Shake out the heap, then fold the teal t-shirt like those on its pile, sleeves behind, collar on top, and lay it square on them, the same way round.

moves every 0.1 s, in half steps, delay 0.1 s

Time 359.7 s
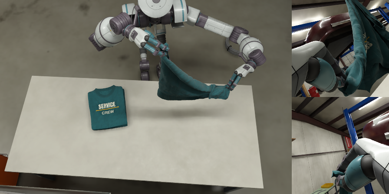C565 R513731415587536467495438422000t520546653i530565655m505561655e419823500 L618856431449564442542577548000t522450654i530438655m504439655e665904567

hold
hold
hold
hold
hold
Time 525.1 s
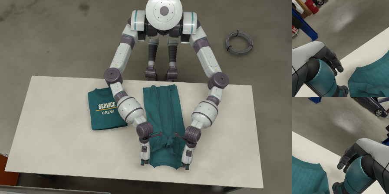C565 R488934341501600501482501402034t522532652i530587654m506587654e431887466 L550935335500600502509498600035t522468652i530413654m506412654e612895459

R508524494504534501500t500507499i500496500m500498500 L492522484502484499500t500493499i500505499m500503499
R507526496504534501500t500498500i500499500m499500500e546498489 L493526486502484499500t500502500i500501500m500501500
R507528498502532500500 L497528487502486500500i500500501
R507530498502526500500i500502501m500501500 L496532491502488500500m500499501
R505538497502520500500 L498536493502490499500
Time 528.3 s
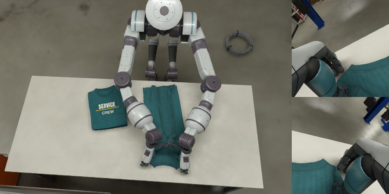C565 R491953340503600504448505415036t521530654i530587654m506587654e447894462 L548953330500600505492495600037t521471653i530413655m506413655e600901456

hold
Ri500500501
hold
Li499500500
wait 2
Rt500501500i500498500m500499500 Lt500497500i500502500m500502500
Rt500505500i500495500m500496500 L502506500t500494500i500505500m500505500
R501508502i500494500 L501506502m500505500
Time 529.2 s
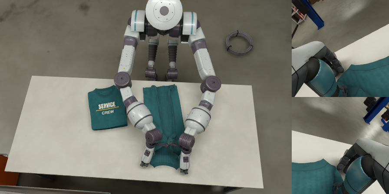C565 R491953340503600504448505415037t521529653i530586655m506587654e447894462 L548953330500600505493495600036t521470653i530413655m506414655e600901456

Rt500505500i500494500m500496500 Lt500495500i500505500m500505500
R501506502t500505500i500494500m500496500 L499506504t500495500i500505500m500505500
R501506502t500505500i500494500m500496500 Lt500495500i500505500m500505500
R501508502t500505500i500494500m500496501 L499508504t500494500i500505500m500505500
R501508502t500505500i500494500m500496501 Lt500494500i500505500m500506500
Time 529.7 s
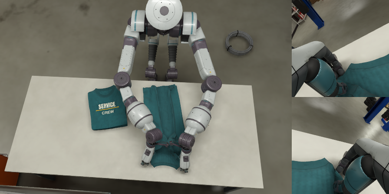C565 R491953341503600505448505415023t521535654i530577655m506580654e447894462 L548953331500600506492494600021t521463654i530421655m506422655e601901456

R501508502t500506500i500494500m500495500 L500506502t500493500i500505500m500506500
R501508502t500506500i500494500m500494500 L500506502t500493499i500506500m500506500
Rt500506499i500493499m500494499 L500508502t500492499i500506500m500506500
R502508500t500507499i500493499m500494499 L500508502t500493499i500506499m500506499
R502508500t500507500i500493500m500494500 Li500507499m500506499
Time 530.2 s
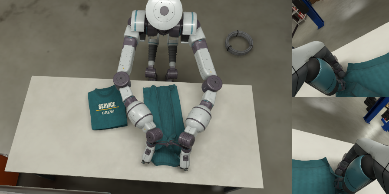C565 R492953342503600505448505415009t521541654i530569655m506572655e446894462 L548953332500600506492494600006t521456654i530429655m506430655e602901457

Rt500501499i500494499 L500508500t501500500i500506500m500506500
Rt500500499i500494499m500495500 Li500505500m500505500
Ri500497499m500494500 Li500507499m500505499
Rm500494500 L500506500t501490498i500506498m500503498
Rt501506499i499495498m500499499 Lt502483495i500509496m500504497
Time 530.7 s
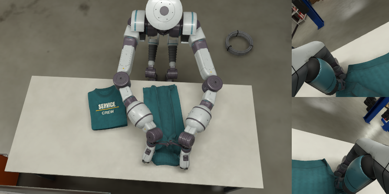C565 R492953342503600504448505415002t521541653i530563655m506564655e446894462 L548953333500600506492494600000t521456654i530436655m506437655e603901457

Rt502514497i499492497m500498498 Lt503477493i499512495m501506497
Rt502520495i499489496m500496497 L502506499i499512495
Rt502521493i499488495
Rt503521493m501495497
Li499513495
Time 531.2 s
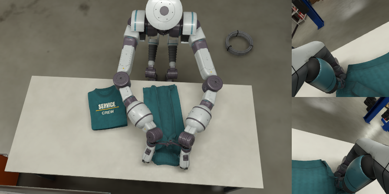C565 R492953342503600505448505415000t521543654i530561654m505563654e446894462 L547953333500600506492494600000t520452654i530436655m506437655e603901457

Rt503520494
hold
Lt503479493
hold
R500502500 L502502500
R499494504 L501494504
R500482508 L502482507
R501470513 L501470513
R501462515 L501462515
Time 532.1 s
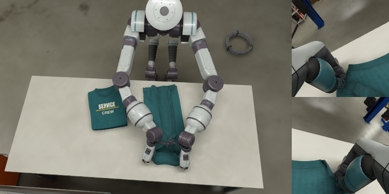C565 R492952343503600505448505415000t520544653i529562655m506563654e444894463 L548952333500600506492494600000t520452654i530436655m506437655e604901457

R501462515 L500462516m500507497
R501468513 L499470512
R502478509 L500478508
R499488504 L501488504
L501494502
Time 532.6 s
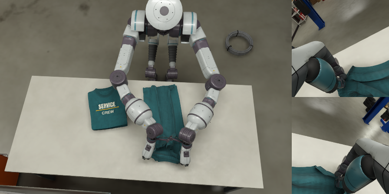C565 R492944346503600504448505415000t520544653i529562655m506563654e441890463 L548944337500600505492495600000t520452654i530436655m506438655e608898458

hold
R500500500
hold
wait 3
R499488512498496500500 L499488514
R498474524498492500500e460482511 L497474528498500500500
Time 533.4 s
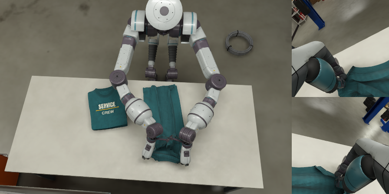C565 R492943347503600504448505415000t520544653i529562655m506563654e440890463 L548942337500600506492494600000t520452654i530436655m505438655e608898458

R493454537498488500500 L495456544496502499500e546482515
R495444546498484500500 L494446556e551476519
R496442550498484500500 L495442561498502501500
R496442549498484500500 L496444559498502501500
R494442548498484500500 L496444557498502500500
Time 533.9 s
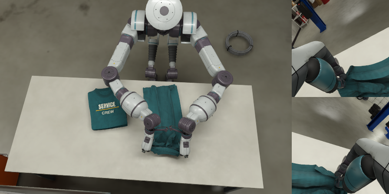C565 R491931357502600502458502409000t521544653i529562655m506563654e427884467 L547931350500600502494498600000t520452654i530436655m505438655e619894462

R494442548498484500500 L496442557500502500500
R496438549498486500500e453472524 L496440559500502500500
R496438549500486500500e462468520 L498438557500502500500
R498438549500486500500e464470520 L499438555500502500500
R496438549500488500500e464476522 L499438555500502500500e525470514
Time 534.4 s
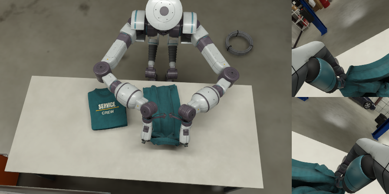C565 R490917368502600499470500405000t521544653i529562655m506563654e414878473 L546917363500600500496500600000t520452654i530436655m505438655e629889466

R498440551499488498500e464476522 L496442557500502500500e523472514
R495444552498486500500 L496442559498502500500e527474517
R497446555498484500500 L497448563e527480517
R496448557500484500500 L496450565498502500500e525478516
R496454559500484500500 L498452567e523478516
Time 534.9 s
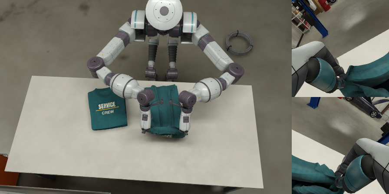C565 R490901383502600497483497402000t521544653i529562655m506563654e405872479 L546901379500600497497503600000t520452654i530436655m505438655e636883470

R496454559498484500500m500495498 L496454569500502500500e521478515
R495458561498484500500 L496458569500502500500
R495460563498484500500 L495460571498502500500
R497464563498484500500 L496462573498502501500
R495466563498484500500 L497466571498502500500
